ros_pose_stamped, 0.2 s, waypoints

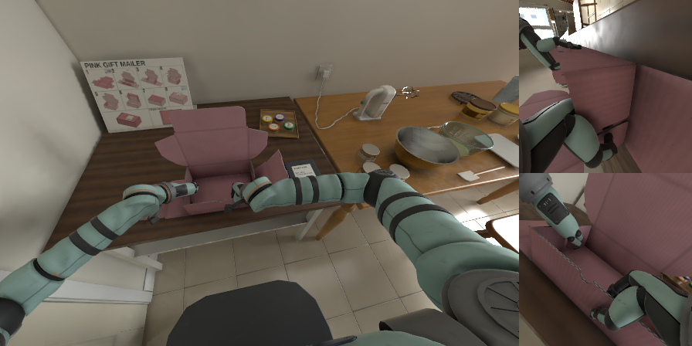R 451 0 36, -6 28 -96, 99 11 -3, 0, tips 16 26 104, 17 35 101, 4 34 101. L 548 159 36, 74 12 -66, -7 99 10, 0, tips 13 -29 91, 16 -41 91, 5 -39 51. Base. Head -11 43. Camera 150 -15 581, 60 -14 -79, -19 -98 3
right_pose: {position: {x: 0.4509, y: -0.0004, z: 0.0364}, orientation: {x: -0.660, y: -0.737, z: -0.083, w: 0.118}}
right_gripper: {position: 0.0000}
right_thumb: {thumb_x: 0.0163, thumb_y: 0.0263, thumb_z: 0.1036}
right_index: {index_x: 0.0169, index_y: 0.0349, index_z: 0.1012}
right_middle: {middle_x: 0.0039, middle_y: 0.0345, middle_z: 0.1009}
left_pose: {position: {x: 0.5476, y: 0.1588, z: 0.0365}, orientation: {x: -0.012, y: 0.911, z: 0.062, w: 0.408}}
left_gripper: {position: 0.0000}
left_thumb: {thumb_x: 0.0133, thumb_y: -0.0294, thumb_z: 0.0912}
left_index: {index_x: 0.0164, index_y: -0.0410, index_z: 0.0912}
left_middle: {middle_x: 0.0052, middle_y: -0.0388, middle_z: 0.0512}
base: {forward: 0.0000, left: 0.0000, turn_left: 0.000}
head: {pan: -0.191, tilt: 0.757}

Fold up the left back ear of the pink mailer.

right_pose: {position: {x: 0.4519, y: -0.0010, z: 0.0258}, orientation: {x: -0.663, y: -0.736, z: -0.080, w: 0.115}}
right_thumb: {thumb_x: 0.0177, thumb_y: 0.0618, thumb_z: 0.0841}
right_index: {index_x: 0.0153, index_y: 0.0202, index_z: 0.0914}
right_middle: {middle_x: 0.0049, middle_y: 0.0286, middle_z: 0.0974}
left_pose: {position: {x: 0.5504, y: 0.1598, z: 0.0319}, orientation: {x: -0.009, y: 0.885, z: 0.065, w: 0.461}}
left_gripper: {position: 0.0002}
left_thumb: {thumb_x: 0.0171, thumb_y: -0.0462, thumb_z: 0.0811}
left_index: {index_x: 0.0192, index_y: -0.0272, index_z: 0.0804}
left_middle: {middle_x: 0.0054, middle_y: -0.0378, middle_z: 0.0529}
base: {forward: 0.0001, left: 0.0000, turn_left: 0.000}
head: {pan: -0.189, tilt: 0.757}
